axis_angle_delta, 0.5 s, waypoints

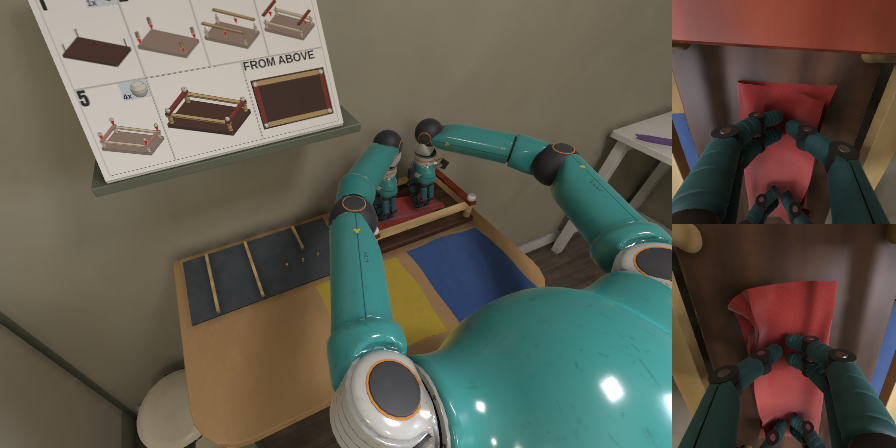R 636 -185 39, 0 -2 -100, -100 -6 0, 2, tips 0 -10 145, 12 9 147, -12 9 146. L 628 -59 40, 1 -1 -100, 100 5 1, 3, tips 0 10 145, 12 -9 147, -12 -10 146. Base. Camera -29 322 719, 68 -24 -69, -36 -93 -3

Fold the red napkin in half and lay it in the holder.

right position: -1.3 0.0 -0.1; gripper: 0.5; thumb: 0.0 0.0 0.0; index: 0.0 0.1 0.0; middle: 0.0 0.2 0.1
left position: -1.3 -0.1 -0.1; rotation: -0.19 0.98 -0.03 0.1; gripper: 0.3; thumb: 0.0 0.0 0.1; index: 0.0 0.0 0.0; middle: 0.0 0.0 0.0
base: 0.0 0.0 0.0
